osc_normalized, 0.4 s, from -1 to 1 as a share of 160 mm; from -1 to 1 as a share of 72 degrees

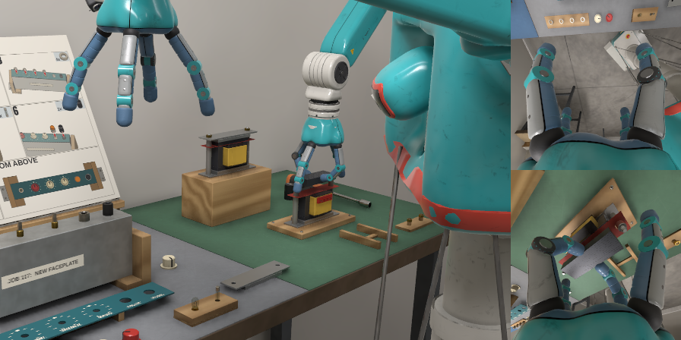R 200 -445 944, 0 0 -100, -81 59 0, 23, tips 0 -29 111, 78 0 121, 0 8 111, -76 0 121. L 436 175 1190, 0 0 -100, 0 -100 0, 126, tips 0 73 123, 73 0 123, 0 -73 123, -73 0 123. Base. Camera 288 948 1324, 3 -97 -25, -100 -4 3

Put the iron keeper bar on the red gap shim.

[0.013, -0.008, -0.076, -0.004, 0.031, 0.000, 0.86, 0.000, 0.000, 0.000, 0.000, 0.000, 0.000, 0.000, 0.000, 0.000, 0.000, 0.000, 0.000, 0.000, 0.000, 0.000, 0.000, 0.000, 0.000, -1.00, 0.000, 0.000, 0.000, 0.000, 0.000, 0.000, 0.000, 0.000, 0.000, 0.000, 0.000, 0.000, 0.000, 0.000, 0.000]
